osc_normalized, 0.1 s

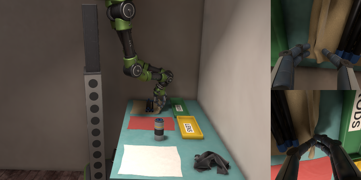R 400 -30 849, 13 -4 -99, 96 -25 14, 0, tips 0 -8 146, 12 3 147, -12 3 146. L 459 162 827, 3 -1 -100, -97 25 -3, 31, tips 0 25 145, 12 -23 146, -12 -23 147. Base. Camera -136 -1674 1491, 19 94 -28, 98 -20 -1

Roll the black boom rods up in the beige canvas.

[0.000, 0.000, 0.000, 0.000, 0.000, 0.000, 1.00, 0.000, 0.000, 0.000, 0.000, 0.000, 0.000, 0.000, 0.000, 0.000, 0.000, 0.000, -0.008, 0.000, 0.000, 0.000, 0.51, 0.000, 0.000, 0.000, 0.000, 0.000, 0.000, 0.000, 0.000, 0.000, 0.000, 0.000, 0.000]
